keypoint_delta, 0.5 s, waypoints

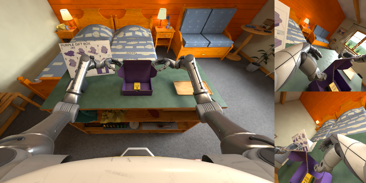R 147 459 601, -90 37 -24, -26 1 97, 60, tips 12 13 134, 25 89 135, 7 89 135, -12 89 131. L -147 458 601, 90 37 -24, -26 -1 -97, 60, tips 12 -13 134, 25 -89 136, 6 -88 135, -11 -89 131. Base. Head 0 52. Camera 632, 0 79 61, 100 0 0

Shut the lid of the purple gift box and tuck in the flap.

R489500491501499495499499503i500500500m500500500r500500500 L511499490501501504498501496t500500500i500500500m500500500r500500500 B500500500
